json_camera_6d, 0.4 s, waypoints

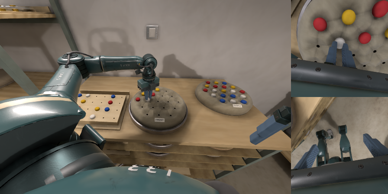R 288 111 182, 0 76 65, 80 38 -45, 110. L 16 0 578, -1 77 64, 86 -32 39, 14. Base. Head 36 40. Camera 474, 0 -77 -64
{"right": {"position": [0.288, 0.111, 0.182], "rotation": [0.594, -0.519, 0.615, 0.804, 0.384, -0.453], "gripper": 0.110}, "left": {"position": [0.016, 0.000, 0.578], "rotation": [-0.510, -0.554, 0.658, 0.860, -0.324, 0.394], "gripper": 0.014}, "base": [0.000, 0.000, 0.000], "head": [0.636, 0.700]}

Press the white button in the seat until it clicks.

{"right": {"position": [0.288, 0.111, 0.182], "rotation": [0.594, -0.519, 0.615, 0.804, 0.384, -0.453], "gripper": 0.110}, "left": {"position": [0.016, 0.011, 0.587], "rotation": [-0.510, -0.554, 0.658, 0.860, -0.323, 0.395], "gripper": 0.014}, "base": [0.000, 0.000, 0.000], "head": [0.636, 0.700]}
